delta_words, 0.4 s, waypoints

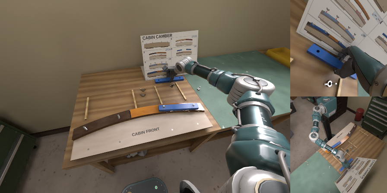R 183 551 633, 0 100 1, -15 -1 99, 27, tips 15 26 124, 24 68 125, 7 68 125, -10 40 61, -21 40 55. Base. Head -13 50. Camera 568, 0 77 64, 100 0 0

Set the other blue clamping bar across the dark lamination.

R left 3 up 34 near 3 close 15t502518495i499490498m500491497r500501495l500501497 B500500500
